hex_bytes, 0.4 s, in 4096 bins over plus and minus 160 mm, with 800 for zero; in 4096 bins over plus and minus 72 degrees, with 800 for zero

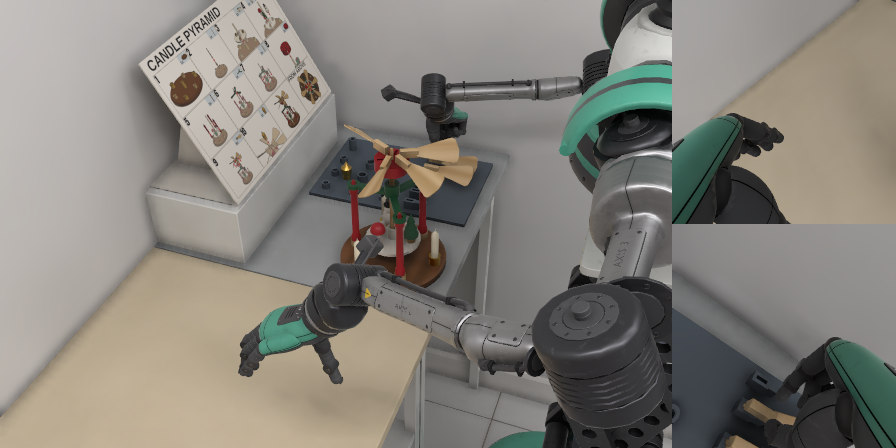R 174 1005 1516, -1 100 0, 40 0 92, 9, tips 15 30 124, 15 64 126, 6 43 74, -10 40 66, -22 39 59. L -102 848 754, 1 100 0, 94 -1 -35, 96, tips 15 12 123, 21 -106 124, 4 -106 125, -13 -107 122, -28 -104 102. Base. Camera 1075, -3 62 78, 100 6 0

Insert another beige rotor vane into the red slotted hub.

7FE7F98D88088107F5E9E7FF80E8008027E4801800800800800800800800800800800800800800800800000800800800800800800800800800800800800800800800800800800
